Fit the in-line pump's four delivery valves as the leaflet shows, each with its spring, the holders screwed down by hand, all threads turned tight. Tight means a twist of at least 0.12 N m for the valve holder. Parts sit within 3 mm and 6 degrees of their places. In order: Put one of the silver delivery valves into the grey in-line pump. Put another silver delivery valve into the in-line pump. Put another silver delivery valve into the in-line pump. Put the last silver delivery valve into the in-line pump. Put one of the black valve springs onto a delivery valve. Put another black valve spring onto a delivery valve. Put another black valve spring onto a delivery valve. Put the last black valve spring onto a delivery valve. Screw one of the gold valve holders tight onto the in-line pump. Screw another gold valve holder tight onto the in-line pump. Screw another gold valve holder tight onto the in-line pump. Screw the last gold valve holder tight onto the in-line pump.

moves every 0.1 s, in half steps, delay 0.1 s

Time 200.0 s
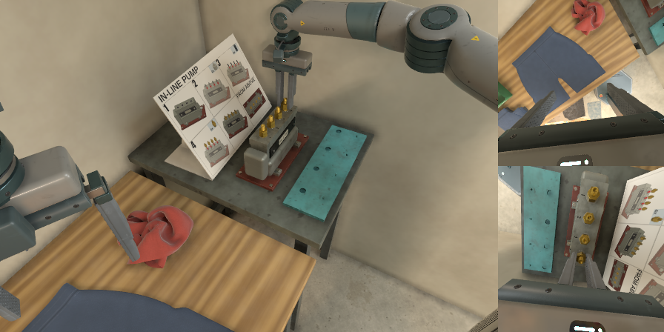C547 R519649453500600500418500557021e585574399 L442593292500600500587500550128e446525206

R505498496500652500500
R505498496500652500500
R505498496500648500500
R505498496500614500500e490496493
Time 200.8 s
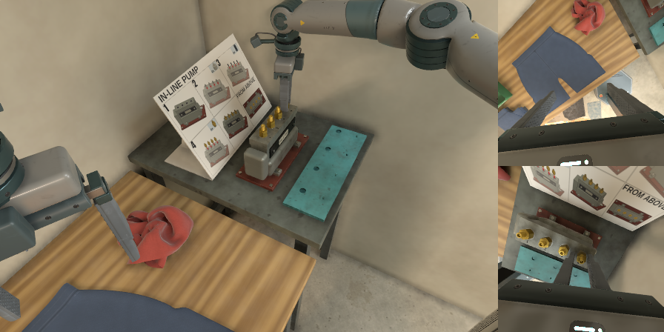C547 R519649453500600500526500596031e585572398 L442593292500600500587500550128e446525206

hold
hold
R503498498500450500500
R503498498500402500500
R503498498500366500500
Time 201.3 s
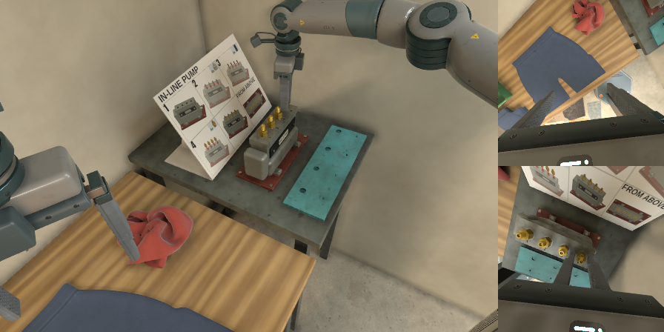C547 R519649453500600500522500598031e584572398 L442593292500600500587500550128e446525206

R503498498501354502500
R504498499501350502500
R505498496500350500500
R506498498500350500500
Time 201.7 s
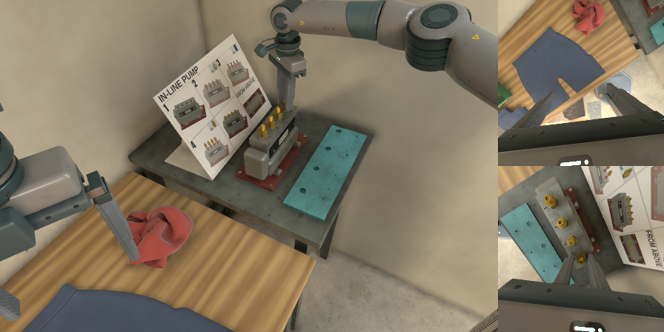C547 R519649453500600500449500586031e585573399 L442593292500600500587500550128e446525206

R503498498500348500500
R503498498500348500500
R503498498500348500500
R503498498500348500500
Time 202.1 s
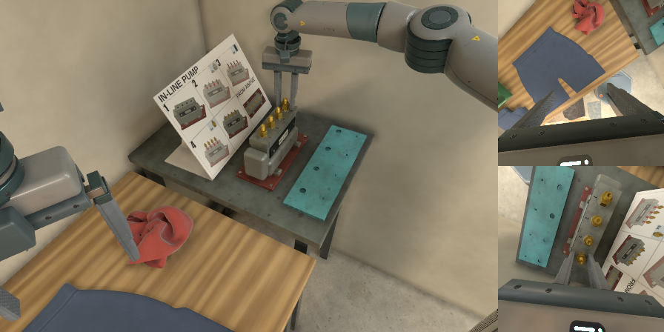C547 R519649453500600500401500510031e585575399 L442593292500600500587500550128e446525206

R504498499501348502500
R503498498501348502500
R504500499500350500500
R503498498500350500500
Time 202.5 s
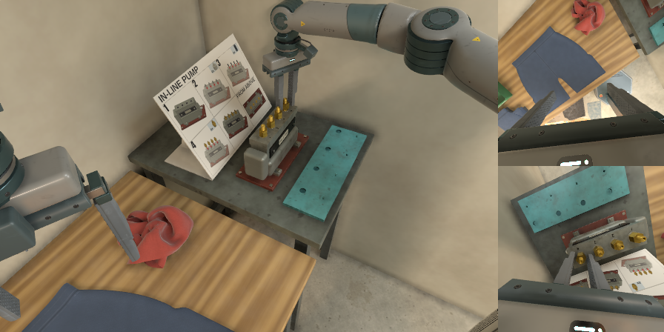C547 R519649453500600500426500433031e586576399 L442593292500600500587500550128e446525206

R503500498500348500500
R503498498500348500500
R505498496500348500500
R505498496500348500500
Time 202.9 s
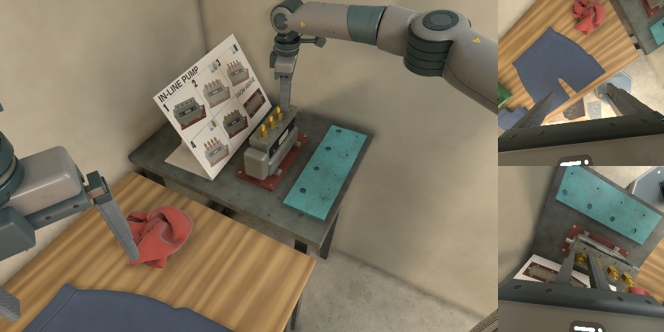C547 R519649453500600500499500400031e586577399 L442593292500600500587500550128e446525206

R503498498500348500500
R503498498500348500500
R504498499500350500500
R504498499500350500500
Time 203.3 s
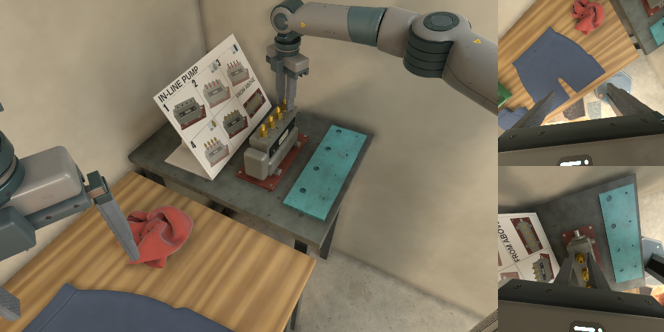C547 R519649453500600500573500432031e586577400 L442593292500600500587500550128e446525206

R505498496500348500500
R505498496500354500500
R503498498500390500500
R504498499500434500469
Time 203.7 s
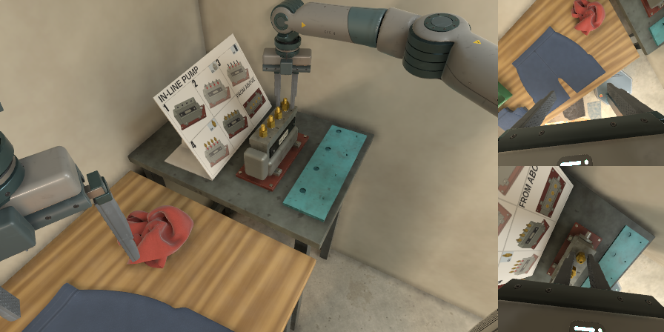C547 R519649453500600500600500506031e586578400 L442593292500600500587500550128e446525206

hold
hold
hold
hold
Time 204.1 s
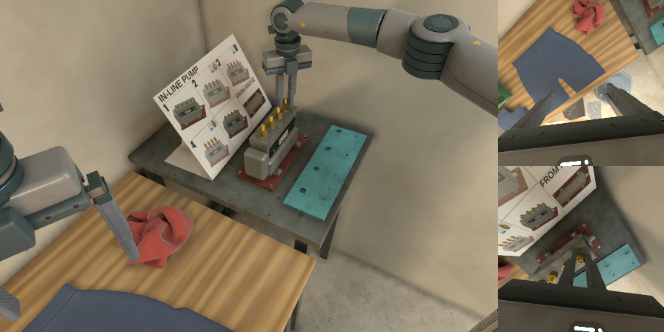C547 R519649453500600500597500526021e586578400 L442593292500600500587500550128e446525206

hold
R505498496500546500500e486496495
R505498496500594500500
R505498496500630500500
